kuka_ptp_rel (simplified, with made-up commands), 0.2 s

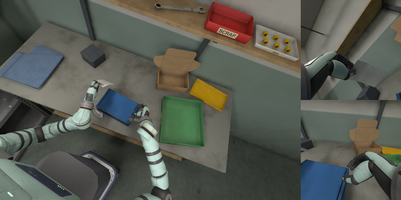R joints 44 44 -28 111 66 -75 94, 549 -106 981, 8 64 -76, 99 -12 0, 26, tips 13 20 105, 18 58 105, 4 59 105. L joints 26 11 -33 117 -41 -83 80, 536 139 1030, 83 32 -47, -44 -17 -88, 0, tips 13 -38 103, 18 -45 104, 4 -47 104. Torso joints 249. Base. Camera 277 -215 1757, 42 9 -90, 49 -86 15

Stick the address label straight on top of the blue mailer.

R: PTP_REL {A1 0.02, A2 0.04, A3 0.03, A4 0.06, A5 0.04, A6 -0.05, A7 0.05}
R: GRIP(25.3)
L: PTP_REL {A1 1.72, A2 -3.33, A3 -7.50, A4 -2.02, A5 -3.66, A6 -8.12, A7 4.62}
